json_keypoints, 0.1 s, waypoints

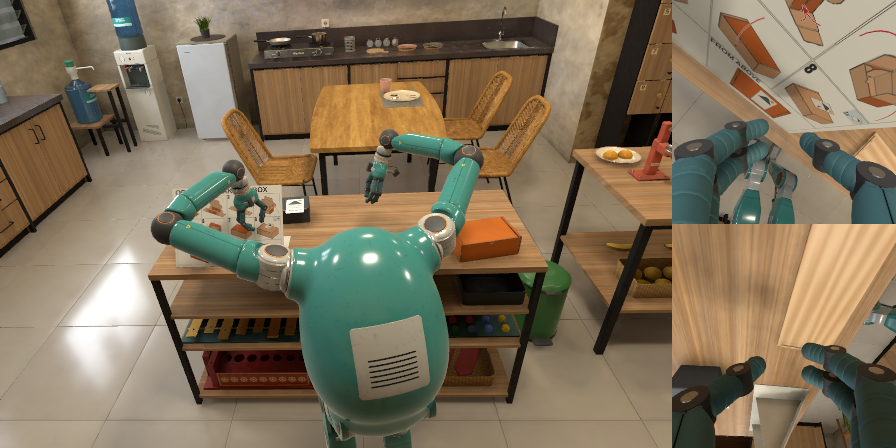R 541 -163 993, -1 34 -94, -100 1 1, 32, tips 0 -25 146, 12 24 147, -12 23 146. L 503 272 985, 15 -16 -98, 41 -89 21, 27, tips 0 23 145, 12 -22 147, -12 -22 147. Base. Camera -867 236 1813, 83 -16 -54, -22 -97 -6
{"right": {"points": [541.5, -204.3, 1106.0, 566.4, -163.2, 993.1, 514.7, -162.8, 993.7], "thumb": [0.0, -25.1, 145.6], "index": [11.5, 23.8, 146.7], "middle": [-11.5, 23.5, 146.4]}, "left": {"points": [485.7, 291.8, 1101.6, 512.8, 251.1, 989.5, 493.4, 293.2, 979.5], "thumb": [0.0, 22.8, 145.1], "index": [11.5, -21.6, 146.7], "middle": [-11.5, -21.7, 146.8]}, "base": [0.0, 0.0, 0.000]}

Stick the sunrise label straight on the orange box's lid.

{"right": {"points": [540.2, -204.1, 1105.9, 565.6, -163.5, 992.8, 513.4, -163.0, 993.3], "thumb": [0.0, -25.6, 145.2], "index": [11.5, 24.2, 146.8], "middle": [-11.5, 23.8, 146.5]}, "left": {"points": [484.5, 290.3, 1102.2, 511.7, 249.6, 990.1, 492.2, 292.0, 980.1], "thumb": [0.0, 23.1, 145.2], "index": [11.5, -22.0, 146.8], "middle": [-11.5, -22.1, 146.9]}, "base": [11.0, 23.0, 0.005]}
